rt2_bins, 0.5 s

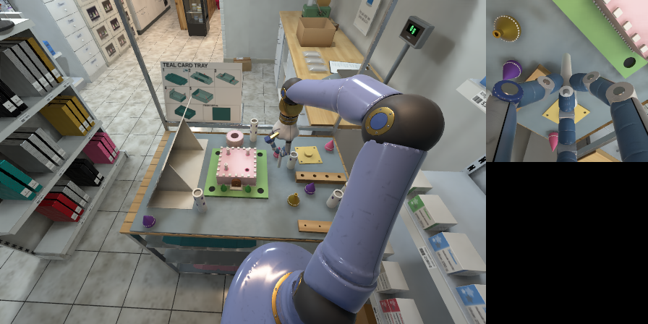R 540 21 205, -1 0 -100, 97 22 -1, 8, tips 0 -13 146, 10 6 146, -9 5 146. Base. Camera 17 154 758, 64 2 -77, 3 -100 0

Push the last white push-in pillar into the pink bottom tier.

0 126 213 136 130 128 196 255 128 128 128 128 128 128 128 128 128 128 128 128
